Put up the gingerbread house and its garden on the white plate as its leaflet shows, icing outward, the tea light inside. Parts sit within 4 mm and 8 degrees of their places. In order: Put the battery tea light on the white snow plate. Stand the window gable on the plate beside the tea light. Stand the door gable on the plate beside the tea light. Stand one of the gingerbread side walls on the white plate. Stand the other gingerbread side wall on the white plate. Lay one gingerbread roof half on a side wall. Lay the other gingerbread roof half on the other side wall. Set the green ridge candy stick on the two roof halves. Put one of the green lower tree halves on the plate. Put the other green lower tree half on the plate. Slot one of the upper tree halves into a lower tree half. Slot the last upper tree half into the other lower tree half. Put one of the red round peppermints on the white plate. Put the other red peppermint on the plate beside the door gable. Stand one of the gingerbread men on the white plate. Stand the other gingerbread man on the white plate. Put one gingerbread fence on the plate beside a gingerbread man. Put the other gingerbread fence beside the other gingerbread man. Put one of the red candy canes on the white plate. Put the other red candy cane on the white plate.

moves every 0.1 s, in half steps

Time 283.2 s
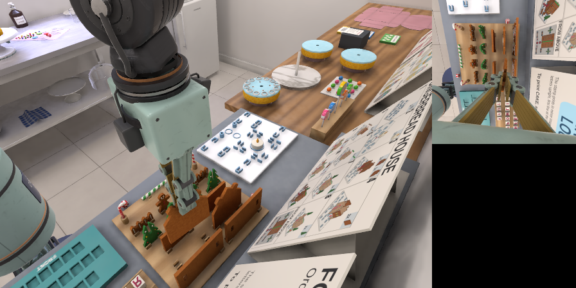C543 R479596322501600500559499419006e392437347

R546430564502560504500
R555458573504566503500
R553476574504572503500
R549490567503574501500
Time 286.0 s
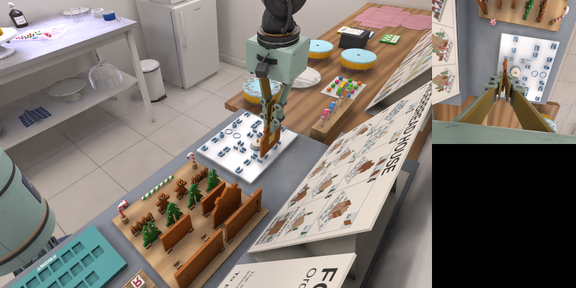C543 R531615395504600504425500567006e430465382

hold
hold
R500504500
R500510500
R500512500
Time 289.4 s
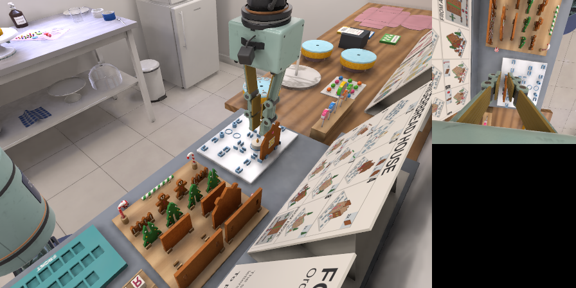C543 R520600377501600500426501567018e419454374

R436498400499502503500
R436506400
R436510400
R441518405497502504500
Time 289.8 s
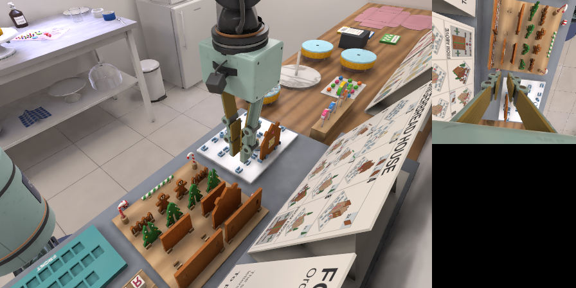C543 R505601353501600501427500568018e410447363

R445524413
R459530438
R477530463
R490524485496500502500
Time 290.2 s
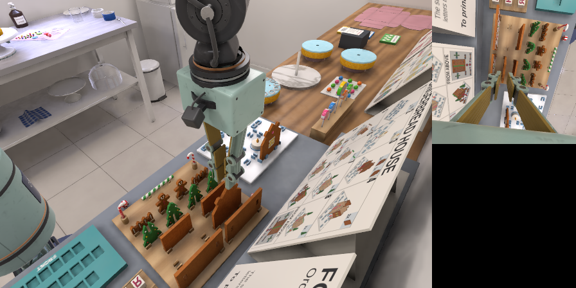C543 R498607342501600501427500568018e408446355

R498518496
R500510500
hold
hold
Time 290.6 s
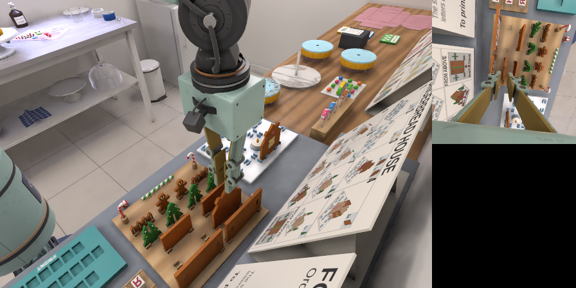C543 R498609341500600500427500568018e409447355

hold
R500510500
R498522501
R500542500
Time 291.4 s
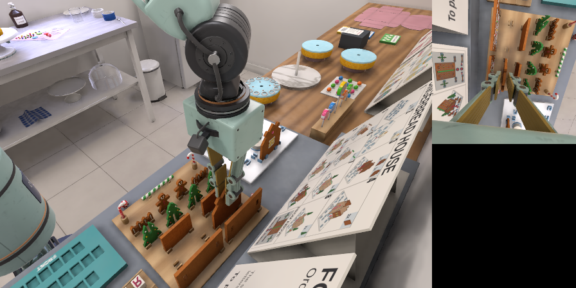C543 R498620341500600500427500568018e416452354

hold
hold
R498500501500500500489
hold
R500500500
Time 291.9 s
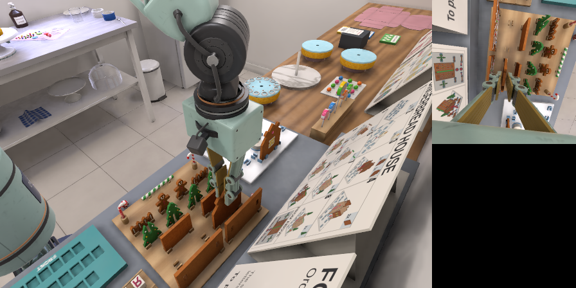C543 R498621341500600500427500568008e416452354

hold
hold
hold
R500488500
R500472500
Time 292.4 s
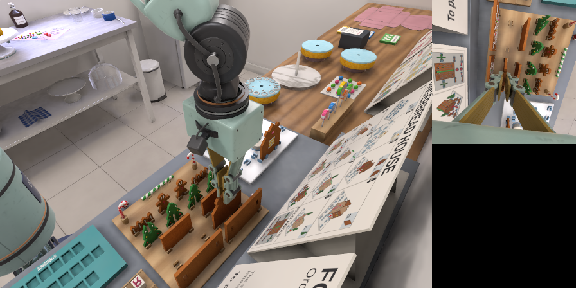C543 R498620341500600500427500568006e415452354

R500452500
R503440505
R506438526
R513440552
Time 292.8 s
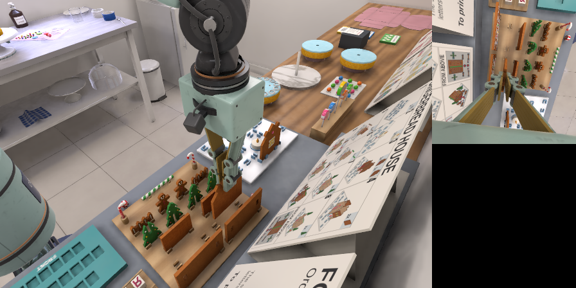C543 R498608343501600500427500569006e409447356

R519452582500500500500
R525464604502500499500
R530478617504498498500
R531490619
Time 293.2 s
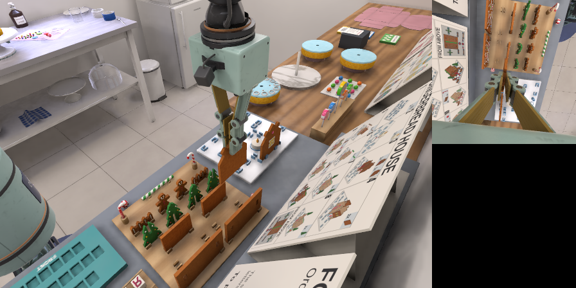C543 R503600364501600500427501568006e407445367

R530498617505498497500
R529506620
R528514618507498496500
R529524615
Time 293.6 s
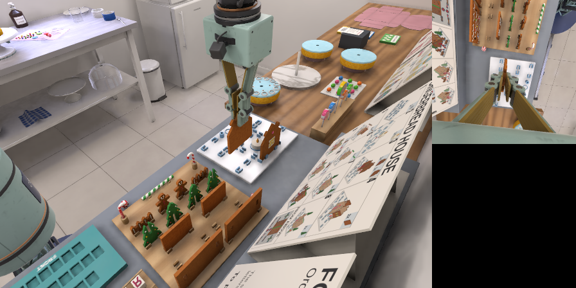C543 R509601389502600502426501567006e411448379

R527536607505498497500
R525546599
R517552570
R511548539504500496500
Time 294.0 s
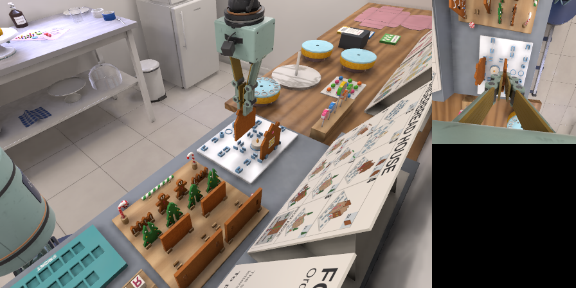C543 R514610409502600502426500567006e418455390

R503534514
R501522502
hold
R501504497
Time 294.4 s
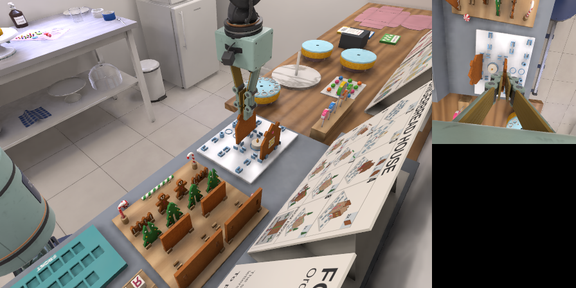C543 R514615411504600504426501567006e420457391

hold
hold
hold
R498504501
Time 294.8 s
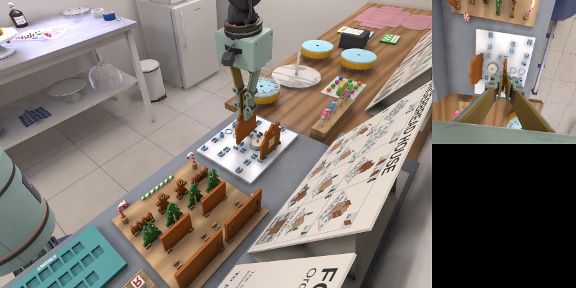C543 R514615411504600504426500567006e420457391

R498510501
R499512498
R498510496
R499508498499500503500
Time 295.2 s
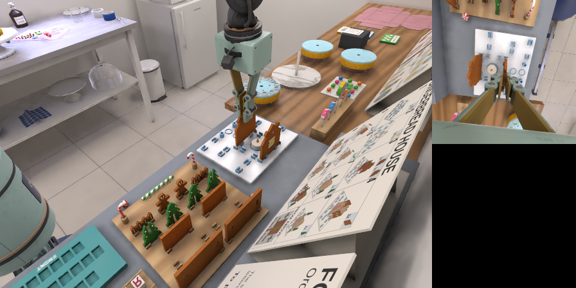C543 R514617411504600504426500567006e421457391

R502508504497500504500
R505510506496500504500
R505508506494500505500
R504508504495500503500
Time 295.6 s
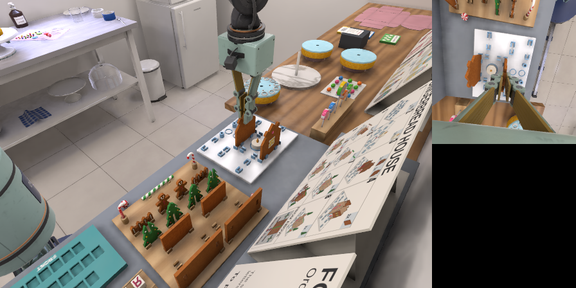C543 R514619411501600502426500567006e424460393

R502506504496500502500
hold
hold
R500500500
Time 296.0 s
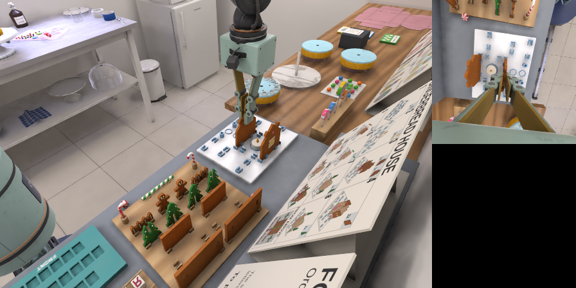C543 R515620412500600500426500567006e424461394

R500500500500500500511
hold
hold
hold
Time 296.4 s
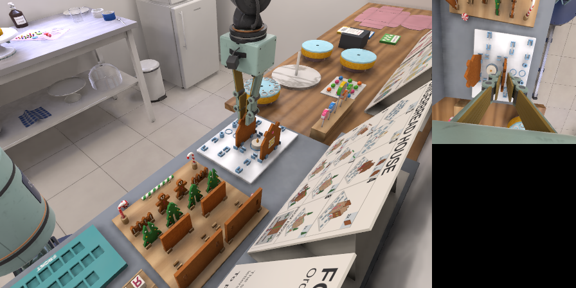C543 R515620412500600500426500567018e425461394

hold
hold
hold
hold
R500488500
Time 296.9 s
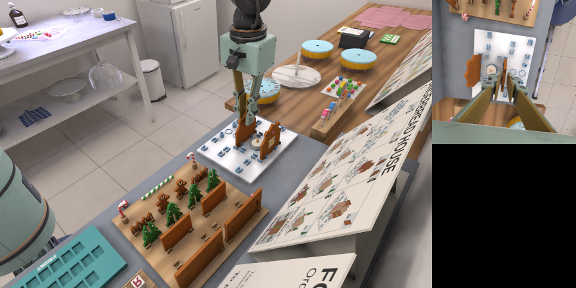C543 R515620412500600500426500567018e425461394

R500472500
R500446500
R499432498
R495432489
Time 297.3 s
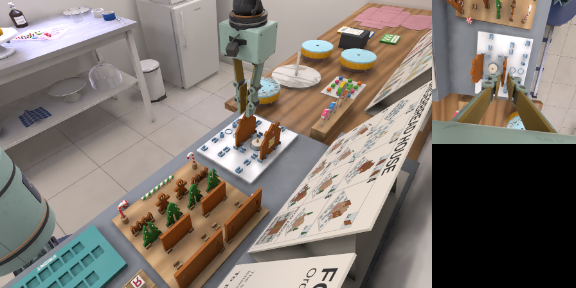C543 R515610412501600500426501567018e420457393

R485444474
R468462442
R452474414
R443488396
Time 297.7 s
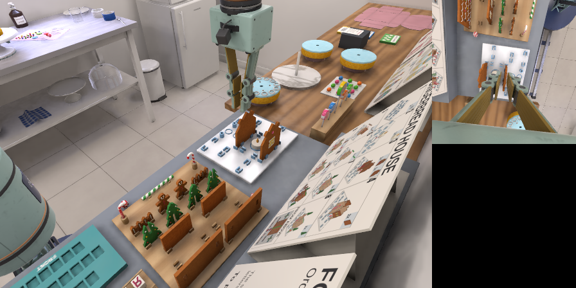C543 R510601403501600500425501567018e412449386

R439500392
R438508390
R439514388499502503500
R440518389
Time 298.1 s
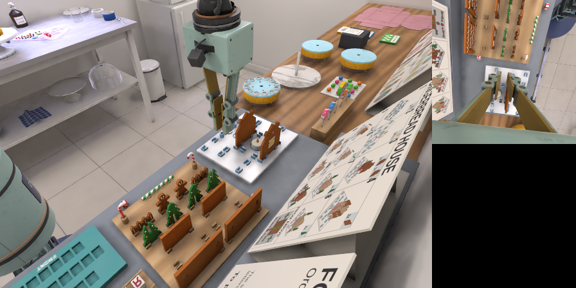C543 R496602378501600501426500567018e404442374

R440522389
R440524394496502502500
R441528393
R441530393
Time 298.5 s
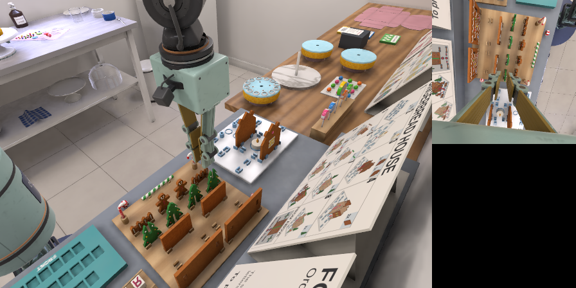C543 R483607354501600502427500568018e399439362

R441534393
R443540396
R447544404495502503500
R460542430
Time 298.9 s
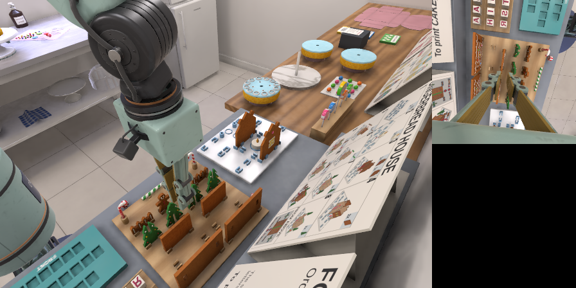C543 R472615333501600502427500568018e397440349

R476536456
R489528479
R496520493
R500510500
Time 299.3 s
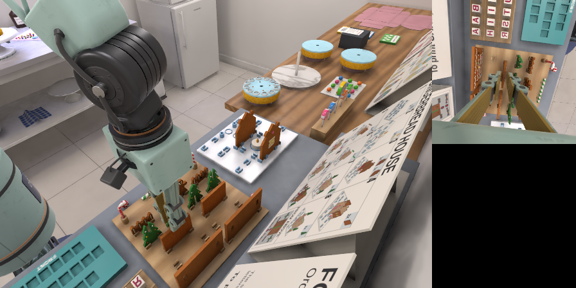C543 R468621327500600501427500569018e400442345

hold
hold
R500500500500500500500
R502500499
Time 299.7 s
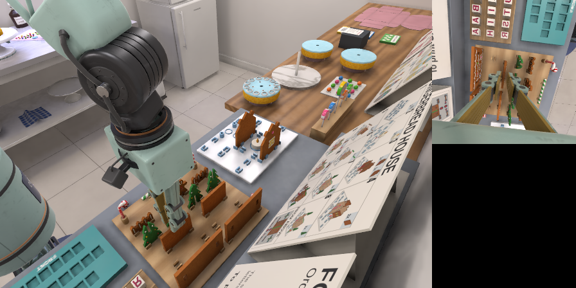C543 R468621327500600500427500569018e400442346

hold
hold
hold
R501508502
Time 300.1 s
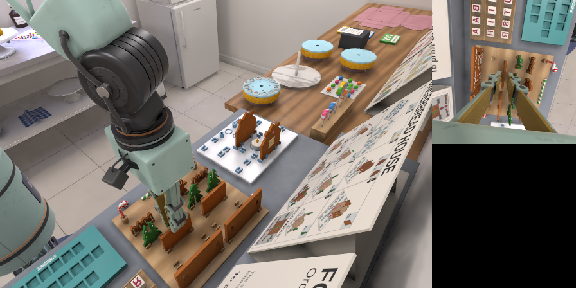C543 R468621326500600500427500569018e400442346

R501516502
R500530500
R500536500
R500532500
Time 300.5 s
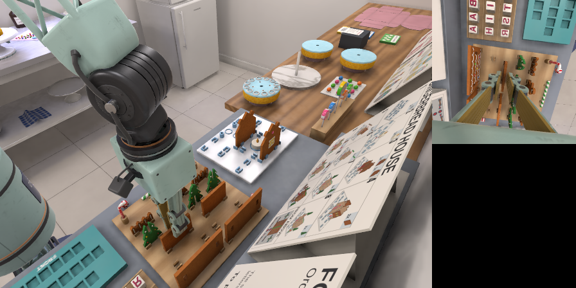C543 R469628327500600500427500569018e404445345

R500522500
hold
R500504500
hold
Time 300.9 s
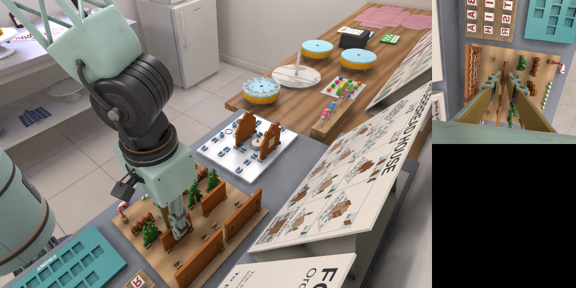C543 R468630327500600500427500569018e406446344

R500500500500500500490
hold
hold
hold
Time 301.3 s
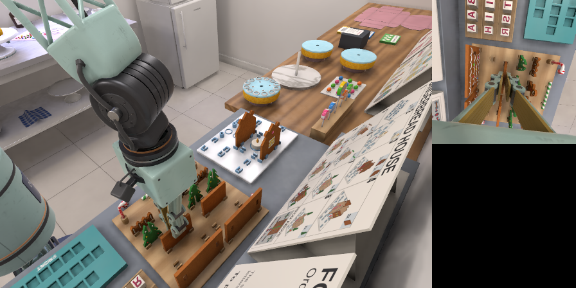C543 R469630327500600500427500569007e406446344

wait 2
R500488500
R500472500
R498448501
R502434504500498500500
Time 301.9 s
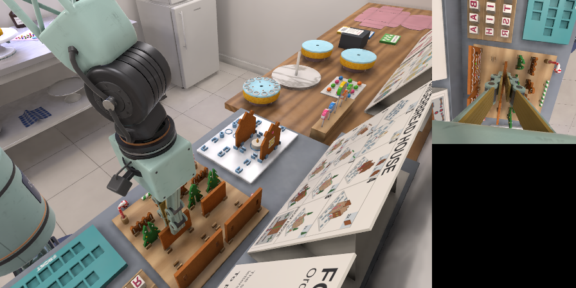C543 R468624327500600500427500569007e402443345

R511430517500490500500
R526438534500480500500
R546452564501466502500
R560462588501454502500
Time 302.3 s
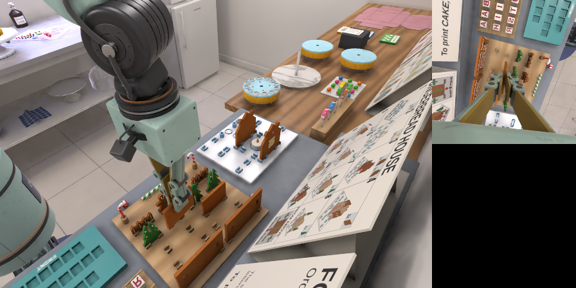C543 R473611334501600500418501557007e396438352

R570478599499440503500
R568488598500430500500
R564498591502426499500
R559502587504426498500
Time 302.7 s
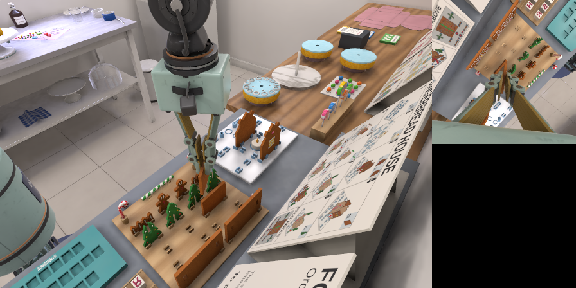C543 R487607354500600498401500513007e402441363

R560508584504424498500
R560512584504424498500
R561518590504426498500
R567526596504430498500
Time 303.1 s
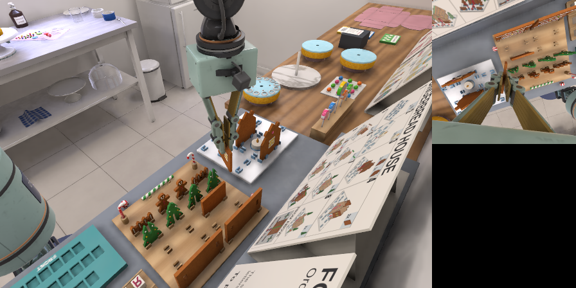C543 R499609372499600499409499459007e411447372

R568538598502438499500
R563550589502450499500
R545554562503466496500
R525550537504480496500
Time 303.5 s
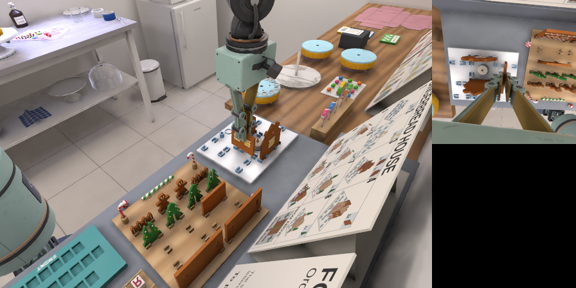C543 R511617389498600498429497430007e423458382

R510536515504490496500
R504524504
hold
hold
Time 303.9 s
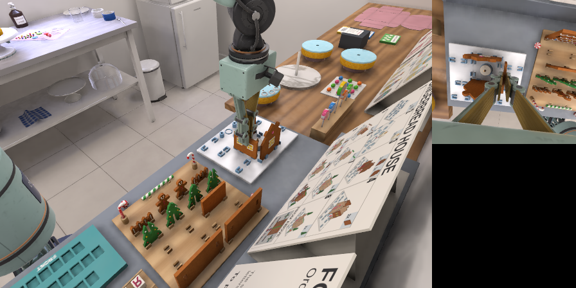C543 R513624392499600499433499425007e426461383

R500500500
hold
hold
hold
R501500502
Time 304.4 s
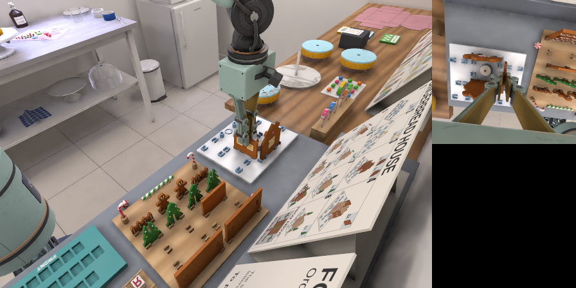C543 R513624392500600500433500426007e425461383

R504502504
R506502508
R506502508
R506500508
